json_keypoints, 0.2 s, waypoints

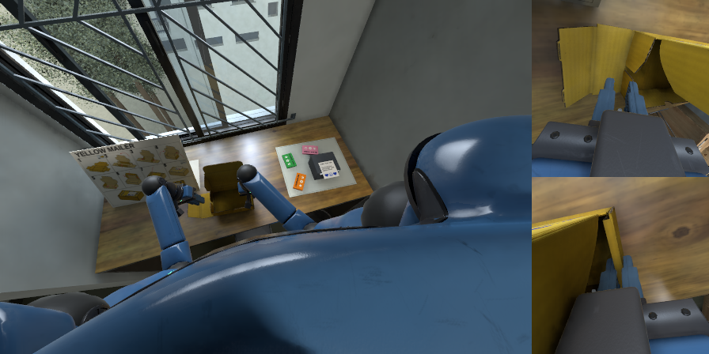R 404 -50 46, 1 0 -100, -14 -99 0, 10. L 438 181 79, -5 -39 -92, -12 -91 39, 19. Base. Camera 86 -20 864, 43 -14 -89, -31 -95 0
{"right": {"points": [402.4, -49.9, 165.9, 405.6, -35.3, 45.9, 401.5, -65.0, 45.9]}, "left": {"points": [443.6, 228.0, 189.9, 435.8, 163.8, 87.0, 440.3, 199.1, 71.9]}, "base": [0.0, 0.0, 0.000]}

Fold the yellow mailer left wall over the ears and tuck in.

{"right": {"points": [403.9, -50.5, 157.7, 406.4, -37.2, 37.7, 402.7, -63.8, 37.6]}, "left": {"points": [453.5, 315.6, 178.7, 445.3, 248.0, 77.2, 450.7, 290.0, 59.2]}}
